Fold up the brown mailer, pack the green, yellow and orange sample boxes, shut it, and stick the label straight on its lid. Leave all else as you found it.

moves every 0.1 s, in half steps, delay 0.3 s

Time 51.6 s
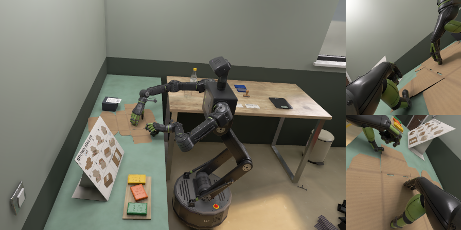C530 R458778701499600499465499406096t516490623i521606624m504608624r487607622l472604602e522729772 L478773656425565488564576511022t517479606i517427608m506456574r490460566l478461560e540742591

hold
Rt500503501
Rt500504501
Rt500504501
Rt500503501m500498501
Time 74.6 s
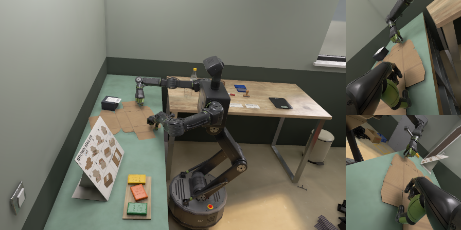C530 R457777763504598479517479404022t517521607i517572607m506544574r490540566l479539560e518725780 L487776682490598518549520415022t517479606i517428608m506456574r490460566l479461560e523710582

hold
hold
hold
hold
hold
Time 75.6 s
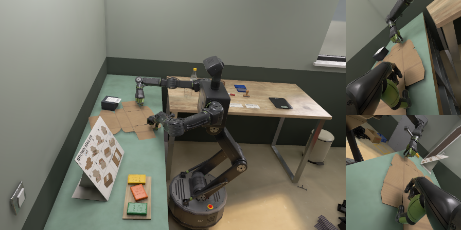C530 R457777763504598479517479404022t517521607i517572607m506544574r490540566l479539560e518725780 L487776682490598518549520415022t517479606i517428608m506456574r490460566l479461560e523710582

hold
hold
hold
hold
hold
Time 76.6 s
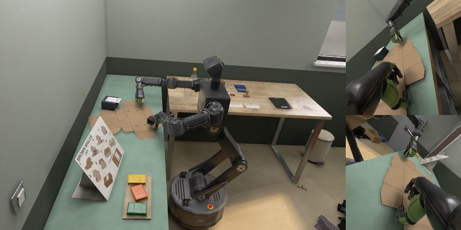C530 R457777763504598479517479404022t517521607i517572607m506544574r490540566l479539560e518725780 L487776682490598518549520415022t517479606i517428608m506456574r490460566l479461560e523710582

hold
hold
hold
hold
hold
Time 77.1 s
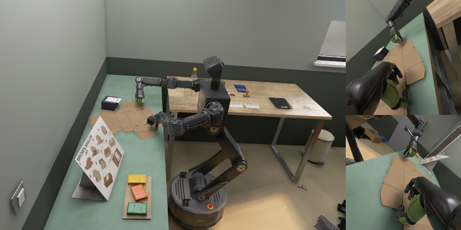C530 R457777763504598479517479404022t517521607i517572607m506544574r490540566l479539560e518725780 L487776682490598518549520415022t517479606i517428608m506456574r490460566l479461560e523710582

hold
hold
hold
hold
hold
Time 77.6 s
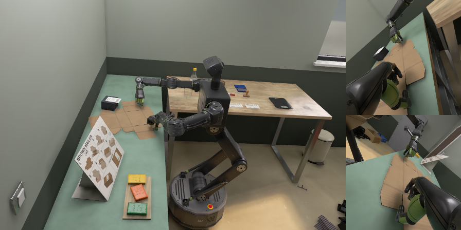C530 R457777763504598479517479404022t517521607i517572607m506544574r490540566l479539560e518725780 L487776682490598518549520415022t517479606i517428608m506456574r490460566l479461560e523710582

hold
hold
hold
hold
hold
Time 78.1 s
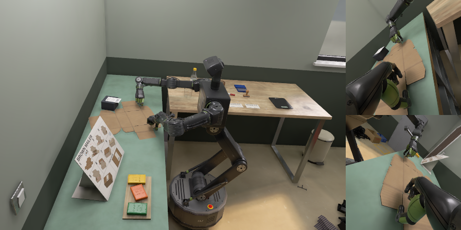C530 R457777763504598479517479404022t517521607i517572607m506544574r490540566l479539560e518725780 L487776682490598518549520415022t517479606i517428608m506456574r490460566l479461560e523710582

hold
hold
hold
hold
hold
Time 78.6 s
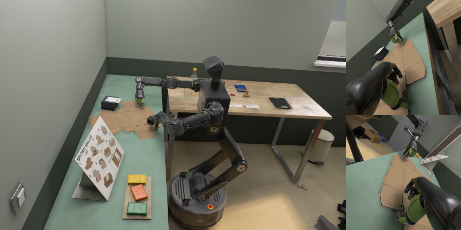C530 R457777763504598479517479404022t517521607i517572607m506544574r490540566l479539560e518725780 L487776682490598518549520415022t517479606i517428608m506456574r490460566l479461560e523710582

hold
hold
hold
hold
hold
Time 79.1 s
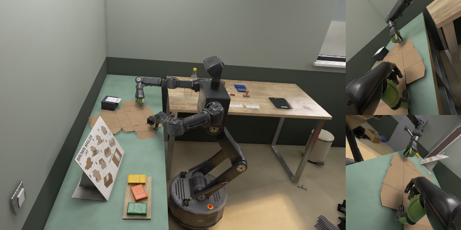C530 R457777763504598479517479404022t517521607i517572607m506544574r490540566l479539560e518725780 L487776682490598518549520415022t517479606i517428608m506456574r490460566l479461560e523710582

hold
hold
hold
hold
hold
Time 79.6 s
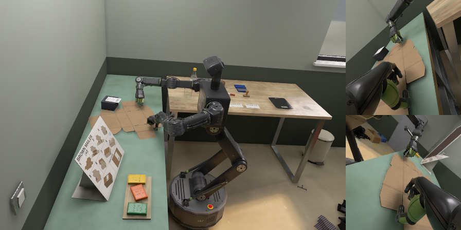C530 R457777763504598479517479404022t517521607i517572607m506544574r490540566l479539560e518725780 L487776682490598518549520415022t517479606i517428608m506456574r490460566l479461560e523710582

hold
hold
hold
hold
hold
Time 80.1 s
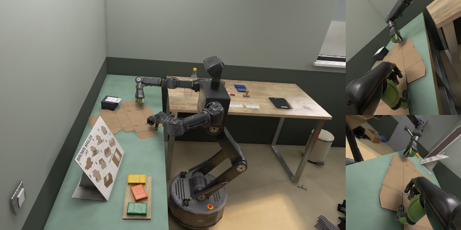C530 R457777763504598479517479404022t517521607i517572607m506544574r490540566l479539560e518725780 L487776682490598518549520415022t517479606i517428608m506456574r490460566l479461560e523710582

hold
hold
hold
hold
hold
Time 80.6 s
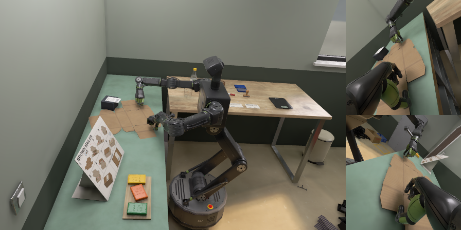C530 R457777763504598479517479404022t517521607i517572607m506544574r490540566l479539560e518725780 L487776682490598518549520415022t517479606i517428608m506456574r490460566l479461560e523710582

hold
hold
hold
hold
R484496465508506500500t500505500i500496501 L504498506500498500500
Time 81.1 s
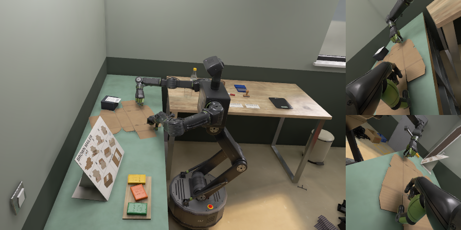C530 R457777763504598479517479404022t517521607i517572607m506544574r490540566l479539560e518725780 L487776682490598518549520415022t517479606i517428608m506456574r490460566l479461560e523710582

R465494430516514501500 L505498512500496500500
R458492416518516503500i500495501e485490481 L505500514
R458492418518516503500t501503500e479488469 L503500512500498500500
R458492420516516503500i500498500e474490457 L503498514500496500500
R458494420516516503500 L505498514
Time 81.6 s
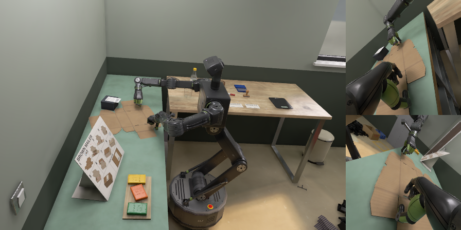C530 R451776754503599486511486402017t517525607i517569608m506544574r490540566l479539560e516725777 L488776684490598517551520416022t517479606i517428608m506456574r490460566l479461560e522711584

R466500418512512503500t500500499i501496499r500500499l500500499 L505500514500498502500
R474504417506506502500t500501499i500499499r499500500l500500499 L503498514502496502500
R480510417i501497499m500500499r500500499
R484514421i500501500m500500501r500500501l500500501 L504498502500500500500
R492524450m500500501
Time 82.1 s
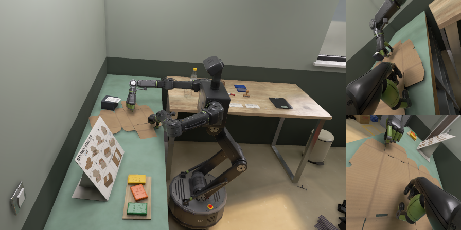C530 R441776734500600499499499400013t518527607i517567608m506544574r490540566l479539560e511723767 L488776687489598517553520417022t517479606i517428608m506456574r490460566l479461560e521714586

R499530482m500500501
R504530500
R506522502r500500499
Rt500499501
R506518504i499502502
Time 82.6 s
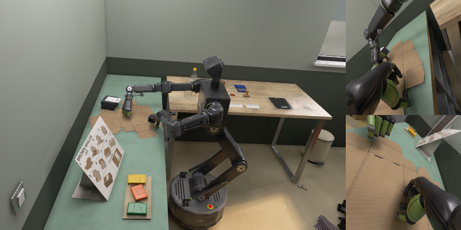C530 R436783719500600500498500400011t518528606i518565607m506544575r490540567l478539560e506723749 L489776688489598517553521418022t517479606i517428608m506456574r490460566l479461560e520715587

Rt500498502i499502503
Ri499503503
Rt500498503i499503504
hold
Ri499503504 L500498502
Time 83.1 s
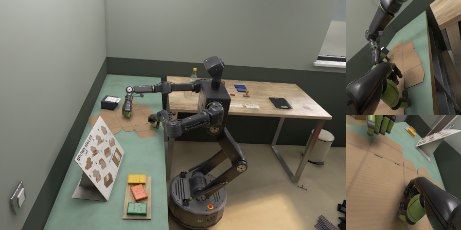C530 R436783719499600499498499400010t517529605i518565606m506544575r490540566l478539560e506723748 L489776688489598517553521418022t517479606i517428608m506456574r490460566l479461560e520715587

hold
Ri499503504
Ri499504504 L500500502
hold
Rt501498502i499505504
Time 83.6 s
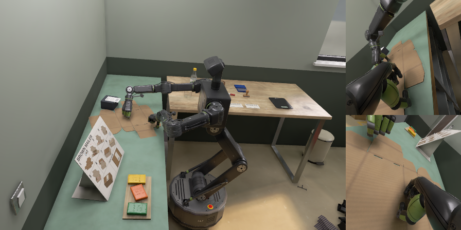C530 R436783718499600499498499400011t517528606i518565607m506544575r490540566l478539560e506723747 L489776688489598517553521418022t517479606i517428608m506456574r490460566l479461560e520715587

L502500502
L500516510
Ri498505504 L497534516500498500500
Rt500499501 L497534514
Rt500500501 L498520510
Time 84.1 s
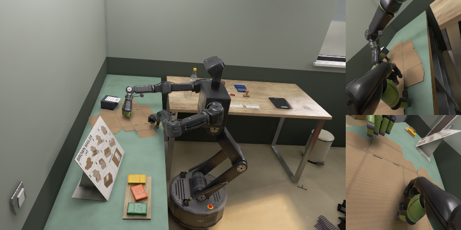C530 R436782719499600499498499400012t517527606i518566607m506544575r490540566l478539560e506723747 L489776689489598517553521418022t517479606i517428608m506456574r490460566l479461560e520716588

L496508510
L493508514
L491508520e491502518
L493506520
L495500514t501500501
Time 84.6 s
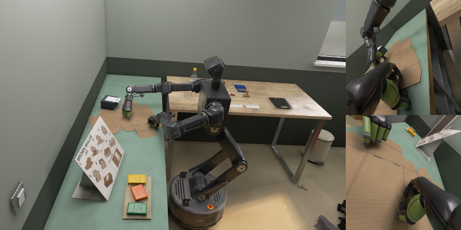C530 R436782718499600499498499400012t518528606i517566607m506544575r490540566l478539560e506723747 L488782692489598517554521418022t516479606i517428608m506456574r490460566l479461560e519720592

L498494508
L498486508
Rt500499501i499506505 L498478508t501499500
L495468512
L493462518
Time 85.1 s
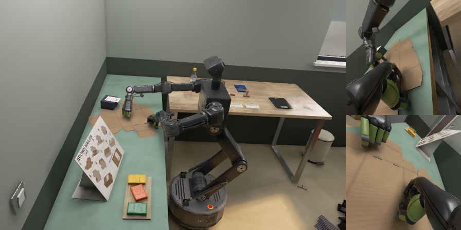C530 R436783718499600499498499400012t517528606i517566607m506544575r490540566l478539560e506722747 L487781695489598517554520418023t516480607i517428608m506456574r490460566l479461560e517718594

Ri498506504 L491458526t501497499
L486460533
L482466543502500502500t501496499
L480476549504500502500e484488539
Ri498505505 L478490553504500502500e484498545
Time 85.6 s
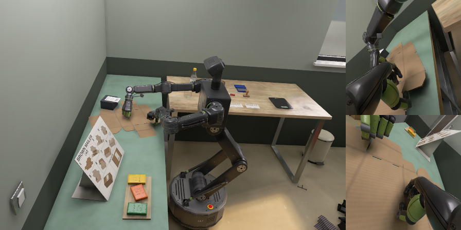C530 R436782718499600499498499400012t517528606i517566607m506544575r490540566l478539560e506722747 L485772698489598517554521418024t517481607i517428608m506456574r490460566l479461560e515712598

R506520504 L478500553504500504500e486508545
L480514549506500504500t500498499
L482524543506500504500
L484532537506498504500t499500500
L487534531
